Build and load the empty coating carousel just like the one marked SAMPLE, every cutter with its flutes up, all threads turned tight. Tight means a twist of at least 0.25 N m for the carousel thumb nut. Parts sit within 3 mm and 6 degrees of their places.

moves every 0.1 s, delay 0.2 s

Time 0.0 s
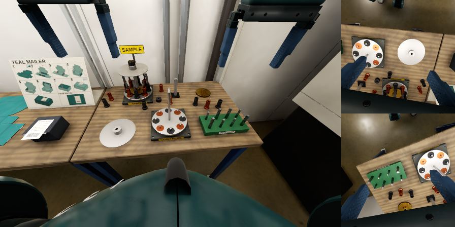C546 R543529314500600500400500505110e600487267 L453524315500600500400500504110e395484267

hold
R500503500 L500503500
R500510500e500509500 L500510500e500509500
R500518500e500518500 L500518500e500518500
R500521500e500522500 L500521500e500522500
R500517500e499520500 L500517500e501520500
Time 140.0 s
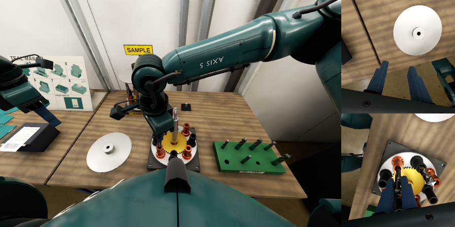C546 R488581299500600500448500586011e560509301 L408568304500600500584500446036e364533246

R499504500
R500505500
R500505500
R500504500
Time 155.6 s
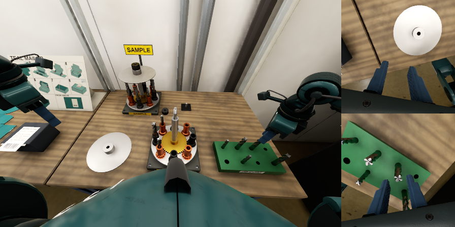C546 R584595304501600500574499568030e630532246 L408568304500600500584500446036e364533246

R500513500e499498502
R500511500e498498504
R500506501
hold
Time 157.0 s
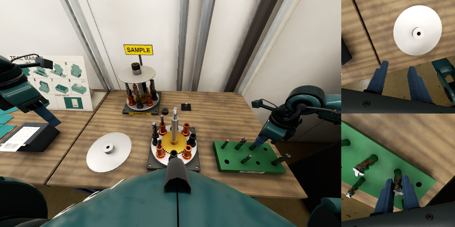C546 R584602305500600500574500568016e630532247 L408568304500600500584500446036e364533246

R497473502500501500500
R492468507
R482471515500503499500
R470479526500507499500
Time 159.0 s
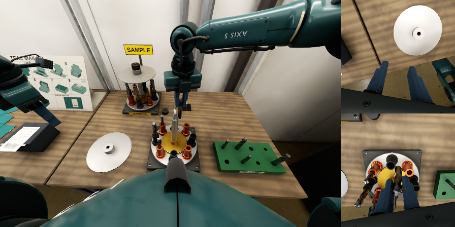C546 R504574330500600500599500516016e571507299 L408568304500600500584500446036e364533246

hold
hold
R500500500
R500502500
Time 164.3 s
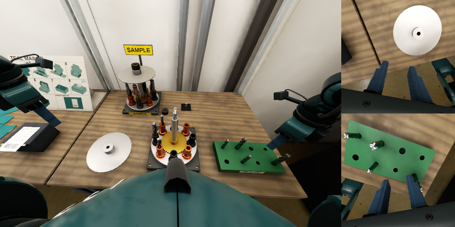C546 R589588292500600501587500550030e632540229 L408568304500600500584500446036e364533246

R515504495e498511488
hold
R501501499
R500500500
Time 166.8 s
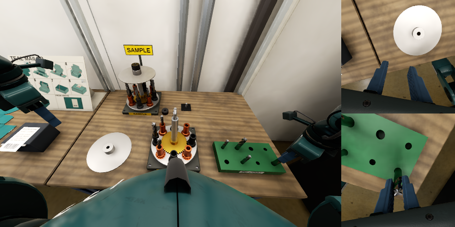C546 R598599288500600500585500552015e632545221 L408568304500600500584500446036e364533246

R490464501500491500500
R478463501499481500500
R466467501499474500500
R457474501500469500500
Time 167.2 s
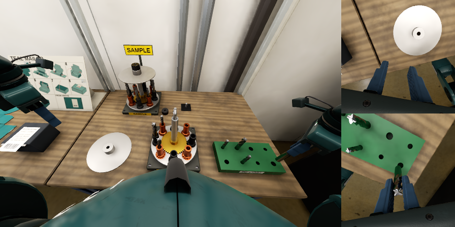C546 R593584289500600500576500565015e632541226 L408568304500600500584500446036e364533246

R453483501500467500500
R450489501500465501500
R450494501499465501500
R451496502500464501500e482469545
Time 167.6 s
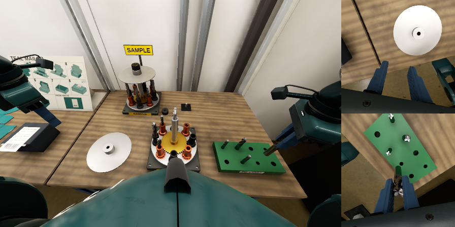C546 R573575289501600500535500594015e631529243 L408568304500600500584500446036e364533246

R451497502500463501500
R452497501500464501500
R451497501500464501500
R451497502500464501500
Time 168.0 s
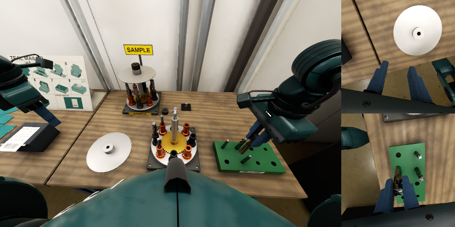C546 R551573290500600500480500598015e621516264 L408568304500600500584500446036e364533246

R450498503500463501500e459483543
R449498502500463501500e455485540
R449498502500465501500e453490536
R448498503500467501500e450495533
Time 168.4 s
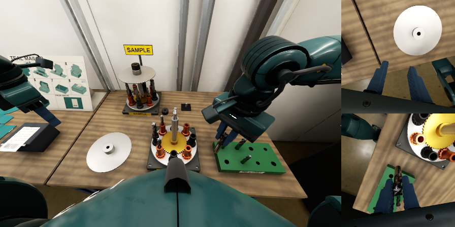C546 R529573291500600500430500572015e603509283 L408568304500600500584500446036e364533246

R449499503500470501500e450499529
R453502502500475501500e453501523
R462505502500482501500
R476509501500489501500
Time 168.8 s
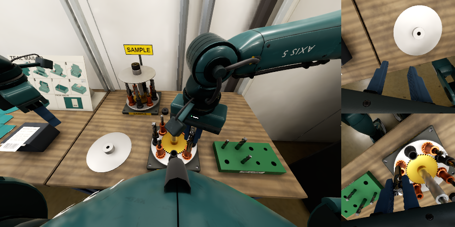C546 R507572292500600500406501534015e581507296 L408568304500600500584500446036e364532246

R489508501500495501500
R497504501
hold
hold
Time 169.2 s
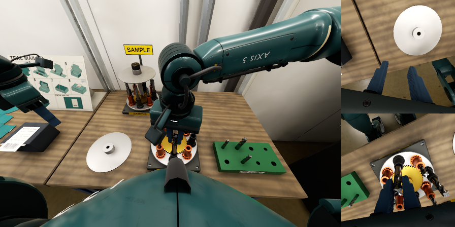C546 R501576292500600499403500523015e574509299 L408567304500600500584500446036e364533246

hold
R499501500
R499503501
R499503501
R500503500500501499500
R500504500
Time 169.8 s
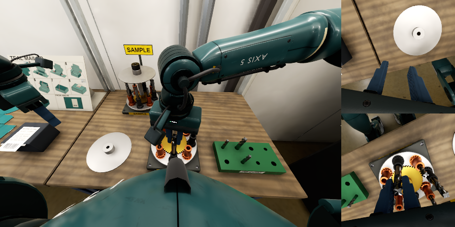C546 R500577292500600499403500524015e574510299 L408568304500600500584500446036e364533246

R500504500
R500504500
R500505500
R500505500
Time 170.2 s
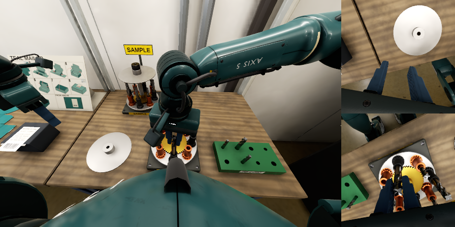C546 R500579292501600500403501524015e573511300 L408568304500600500584500446036e364533246

R500504500
R500504500
R500504500
R500504500
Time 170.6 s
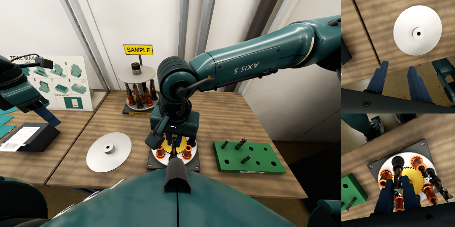C546 R500581292501600499403501524015e573512300 L408568304500600500584500446036e364533246

R500504500
R500505500
R500505500
R500504500
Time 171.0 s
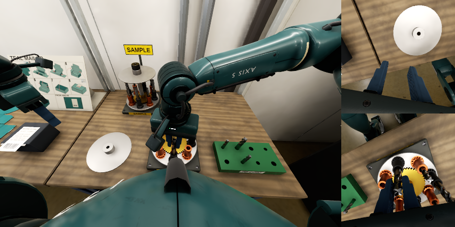C546 R500583292501600500403501524015e573513301 L408568304500600500584500446036e364533246

R500504500
R500504500
R500504500
hold
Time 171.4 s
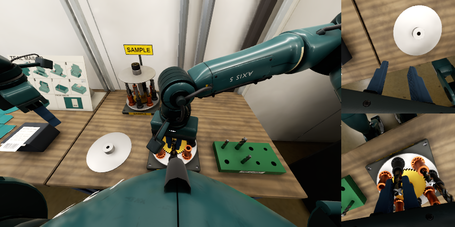C546 R500586292501600499403501524015e573514301 L408568304500600500584500446036e364533246

hold
hold
R500500500500500500510
hold
hold
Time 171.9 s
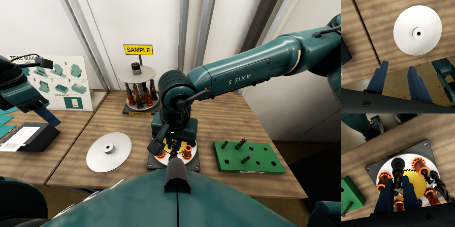C546 R500586292501600500403501524015e572515302 L408568304500600500584500446036e364533246

hold
R500493500
R500481500
R503470500e507483492
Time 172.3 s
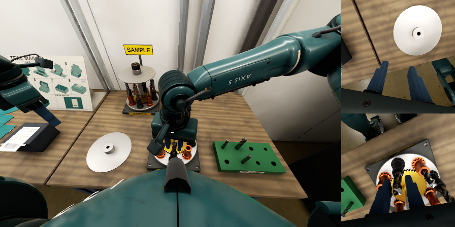C546 R500586292501600499403501524025e573514301 L408568304500600500584500446036e364533246

R508464502e513481489
R520471505
R536487509
R545503511
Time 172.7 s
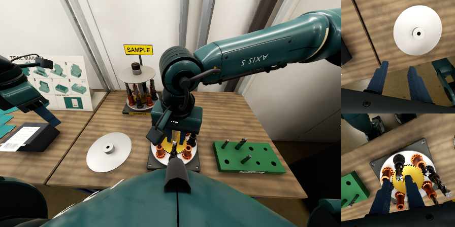C546 R503573293500600500403500524025e579508297 L408568304500600500584500446036e364533246

R546515511
R543522510501500500500e540517481
R542525510e538517479
R541525510e535519478
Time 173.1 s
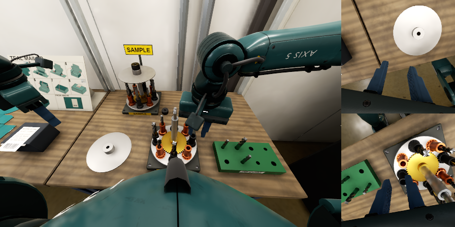C546 R522575298500600500403500524025e599514289 L408567304500600500584500446036e364533246

R542526510e532520476
R540525510
R537524509
R531520508
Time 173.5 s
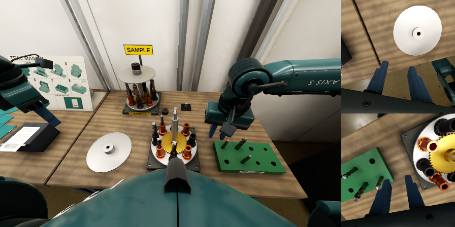C546 R541587302500600500403500524025e613523278 L408568304500600500584500446036e364533246

R522514506
R514508504
hold
R501501500
